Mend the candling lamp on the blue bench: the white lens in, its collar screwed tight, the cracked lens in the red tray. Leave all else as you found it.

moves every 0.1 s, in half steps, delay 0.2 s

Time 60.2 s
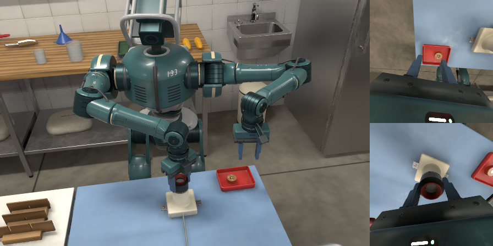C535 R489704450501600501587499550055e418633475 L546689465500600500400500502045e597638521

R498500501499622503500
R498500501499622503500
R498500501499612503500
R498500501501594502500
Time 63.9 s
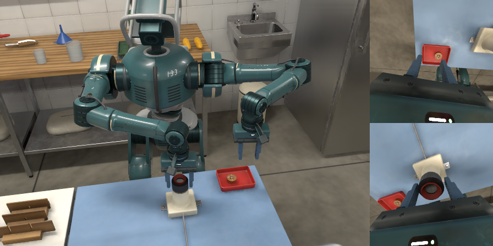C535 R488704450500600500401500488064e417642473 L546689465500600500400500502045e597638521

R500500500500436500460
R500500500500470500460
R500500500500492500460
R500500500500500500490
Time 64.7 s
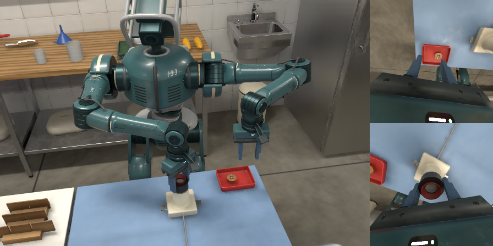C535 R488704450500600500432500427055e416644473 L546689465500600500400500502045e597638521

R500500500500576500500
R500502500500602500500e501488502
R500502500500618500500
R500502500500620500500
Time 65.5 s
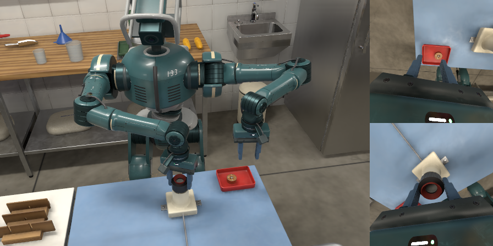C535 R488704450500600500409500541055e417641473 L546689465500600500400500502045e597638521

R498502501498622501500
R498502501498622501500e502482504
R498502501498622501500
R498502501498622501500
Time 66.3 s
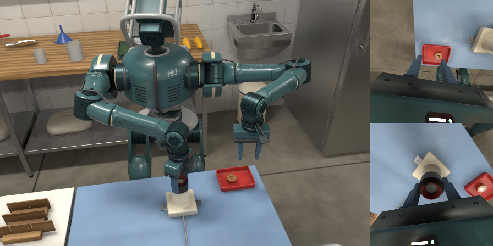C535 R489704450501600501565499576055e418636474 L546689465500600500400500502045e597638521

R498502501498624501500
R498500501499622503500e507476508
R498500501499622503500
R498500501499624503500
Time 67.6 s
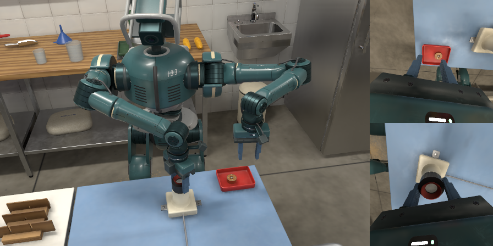C535 R488705450501600500559499419055e420628476 L546689465500600500400500502045e597638521

hold
hold
R502500499500484500500
R502500499500456500500
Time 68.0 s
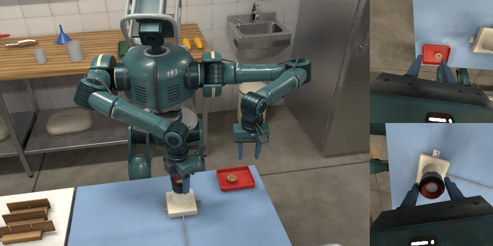C535 R488705450500600500559500419064e420628476 L546689465500600500400500502045e597638521

R500500500500424500500
R500500500500398500500
R500500500500384500500
R500500500500380500500
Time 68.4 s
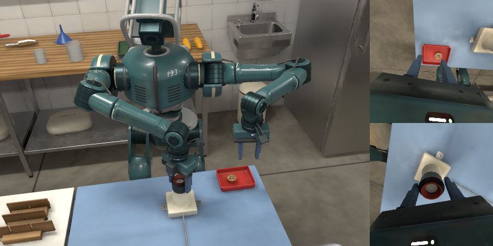C535 R488705450500600500580500439064e420630476 L546689465500600500400500502045e597638521

R500502500500378500500
R500500500500376500500
R500500500500378500500e496510497
R500500500500376500500
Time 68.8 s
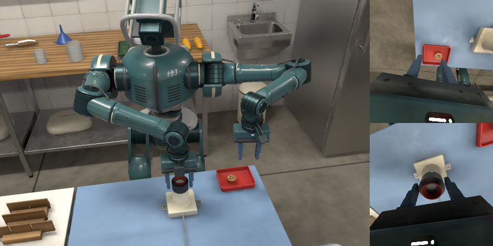C535 R488705450500600500596500529064e418635474 L546689465500600500400500502045e597638521

R500500500500376500500
R500500500501376502500
R500500500501378502500
R503500501502378499500
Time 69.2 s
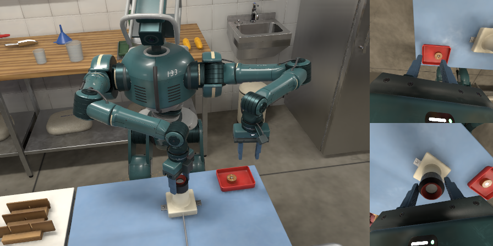C535 R488705450500600500548500588064e417636474 L546689465500600500400500502045e597638521

R500502500502378499500
R500500500500378500500
R500500500500376500500
R500500500500378500500
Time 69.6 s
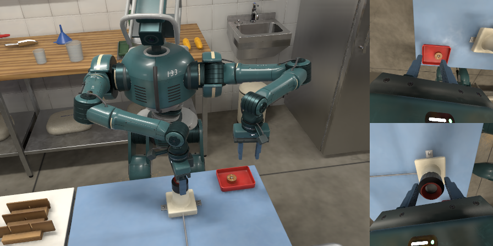C535 R488705450500600500464500593064e417640473 L546689465500600500400500502045e597638521

R500500500500378500500e502502499
R500500500501378502500
R500500500501378502500
R500500500500376500500
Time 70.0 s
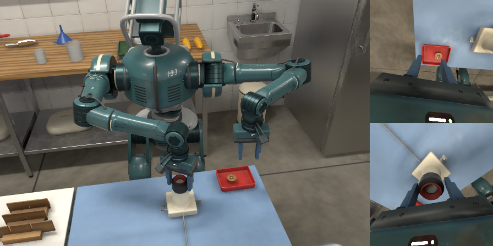C535 R488705450500600500402500522064e417642473 L546689465500600500400500502045e597638521

R500500500500388500500
R500500500500408500500
R500500500500436500460
R500500500500470500460
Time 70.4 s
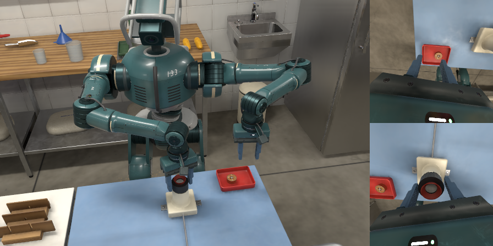C535 R488705450500600500418500443064e416644473 L546689465500600500400500502045e597638521

R500500500501492502460
R500500500501500502460
R500500500500500500490
R500500500500500500490
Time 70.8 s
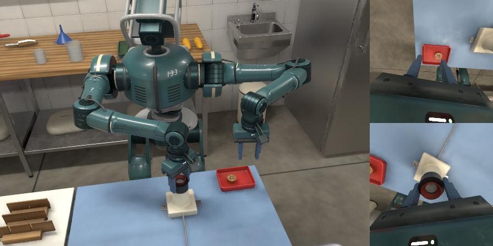C535 R488705450500600500432500427055e416644473 L546689465500600500400500502045e597638521

R500500500500516500490
R500500500500544500500
R500500500500578500500
R500500500500602500500
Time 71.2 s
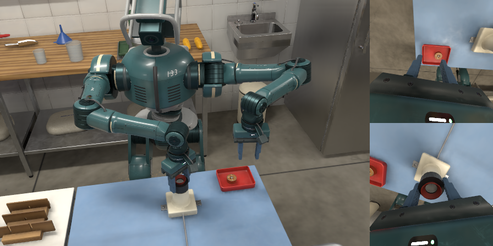C535 R488705450500600500426500432055e416644473 L546689465500600500400500502045e597638521

R500500500500618500500
R499500498498624501500
R499500498498624501500e499486503
R499502498498626501500
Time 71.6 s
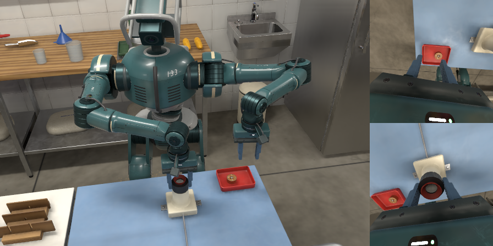C535 R488705450500600500400500499055e417643473 L546689465500600500400500502045e597638521

R499502498498624501500
R497502499498624501500
R497502499498624501500
R497502499498624501500
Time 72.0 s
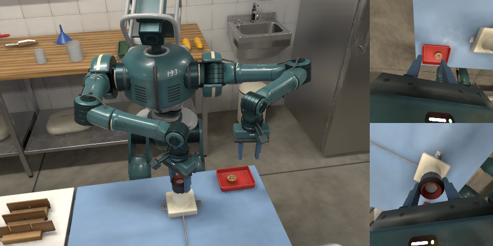C535 R489705450500600501436500577055e417641473 L546689465500600500400500502045e597638521

R497500499498626501500e502482504
R497500499498626501500
R497500499498622501500
R498500501498622501500
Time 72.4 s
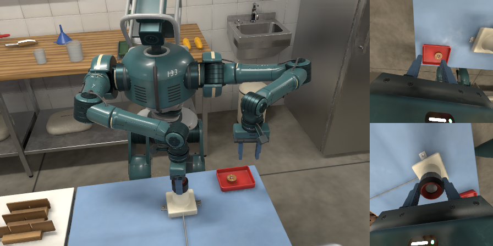C535 R489705450501600501520499598055e417639474 L546689465500600500400500502045e597638521

R498500501499624503500
R498500501499626503500
R498500501499612503500
R498500501499594503500e506480506
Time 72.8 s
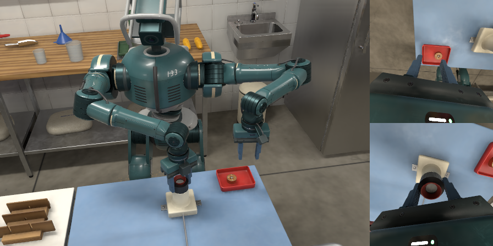C535 R489705450501600500588499547055e418636474 L546689465500600500400500502045e597638521

R498500501499570503500
R498500501499546503500 L500500500
R498500501499530503500
R498500501499524503500
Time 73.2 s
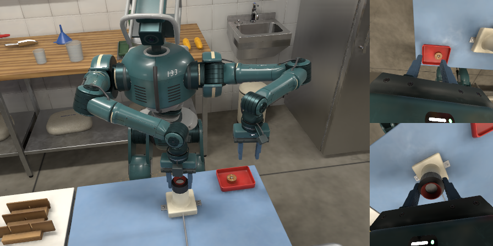C535 R488705450501600500599499488055e419633475 L546689465500600500400500502045e597638521

R498500501501522502500
R498500501501524502500
R498500501501524502500
R498500501501526502500
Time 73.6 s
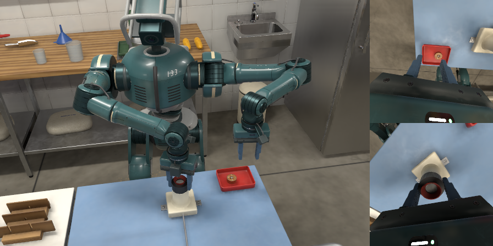C535 R488705450501600500596499470055e419632475 L546689465500600500400500502045e597638521

R498500501501526502500
R498500501501528502500
R500500500500500500500
hold
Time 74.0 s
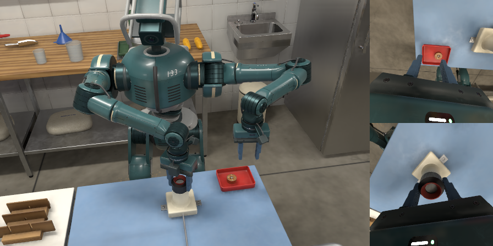C535 R488705450501600500590499457055e419631475 L546689465500600500400500502045e597638521

hold
hold
hold
R499500498500494500513
hold
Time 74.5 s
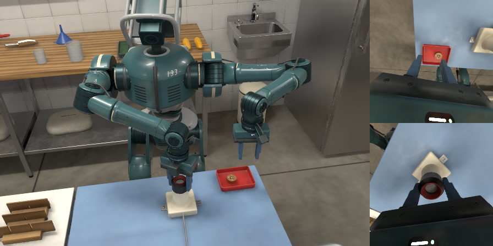C535 R488705450501600500590499456055e419631475 L546689465500600500400500502045e597638521

R500500500
hold
hold
R500492500
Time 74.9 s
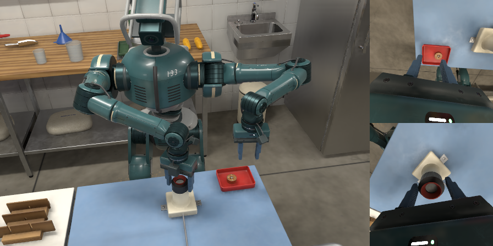C535 R488705450501600500591499458068e419631475 L546689465500600500400500502045e597638521

R500478500
R500452500
R500428500
R500414500
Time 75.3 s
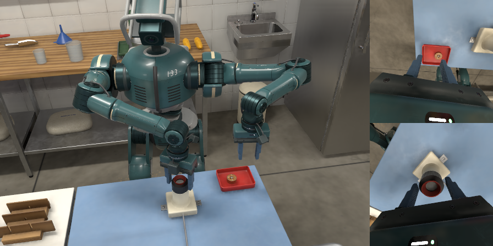C535 R488702450501600500591499458068e419630476 L546689465500600500400500502045e597638521

R501412502
R500426500
R500450500
R500474500
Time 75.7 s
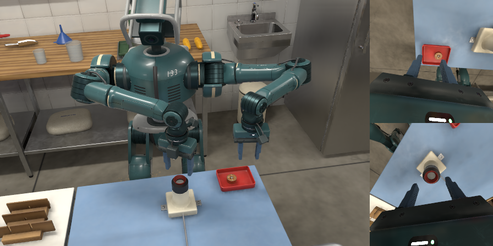C535 R488683450501600500591499458068e418622479 L546689465500600500400500502045e597638521

hold
hold
hold
hold
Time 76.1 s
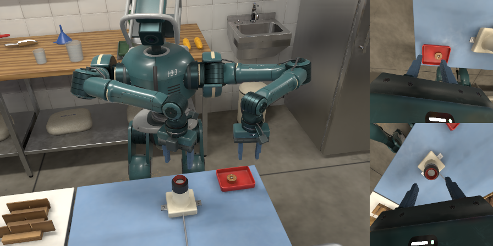C535 R488680450501600500591499458068e418620479 L546689465500600500400500502045e597638521

hold
hold
hold
hold
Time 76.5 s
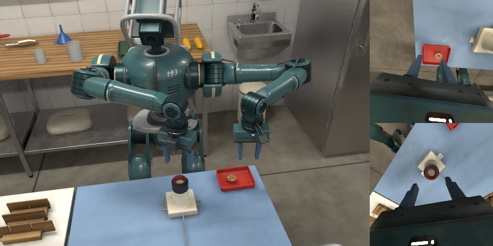C535 R488680450501600500591499458068e418620479 L546689465500600500400500502045e597638521

hold
hold
hold
hold
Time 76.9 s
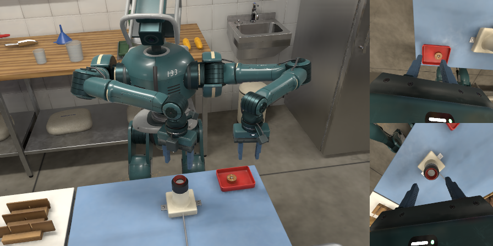C535 R488680450501600500591500458068e418620479 L546689465500600500400500502045e597638521

done
